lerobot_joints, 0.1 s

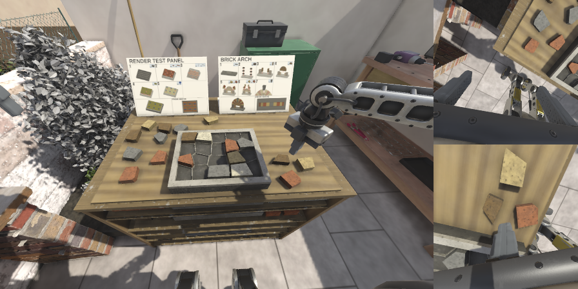R joints 90 59 -99 105 -92 81 -74, 431 -278 122, 0 0 -100, -87 -49 0, 0. L joints 149 79 -119 107 -71 115 -131, 330 400 358, 0 0 -100, 33 -94 0, 110. Torso joints 445. Base. Head -2 47. Camera 120 -3 498, 68 -3 -73, -4 -100 0
{"right_j1.pos": 90.3, "right_j2.pos": 59.3, "right_j3.pos": -99.4, "right_j4.pos": 104.9, "right_j5.pos": -92.2, "right_j6.pos": 81.3, "right_j7.pos": -73.7, "right_grip.pos": 0, "left_j1.pos": 149.2, "left_j2.pos": 78.6, "left_j3.pos": -118.5, "left_j4.pos": 106.8, "left_j5.pos": -70.5, "left_j6.pos": 115.3, "left_j7.pos": -131.1, "left_grip.pos": 100, "t1.pos": 445.0, "forward.pos": 0.0, "left.pos": 0.0, "turn_left.pos": 0.0, "pan.pos": -2.2, "tilt.pos": 47.0}

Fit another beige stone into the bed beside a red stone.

{"right_j1.pos": 90.2, "right_j2.pos": 60.5, "right_j3.pos": -99.3, "right_j4.pos": 104.2, "right_j5.pos": -92.2, "right_j6.pos": 81.3, "right_j7.pos": -73.4, "right_grip.pos": 36, "left_j1.pos": 149.2, "left_j2.pos": 78.6, "left_j3.pos": -118.5, "left_j4.pos": 106.8, "left_j5.pos": -70.5, "left_j6.pos": 115.3, "left_j7.pos": -131.1, "left_grip.pos": 100, "t1.pos": 445.0, "forward.pos": 0.0, "left.pos": 0.0, "turn_left.pos": 0.0, "pan.pos": -2.2, "tilt.pos": 47.0}
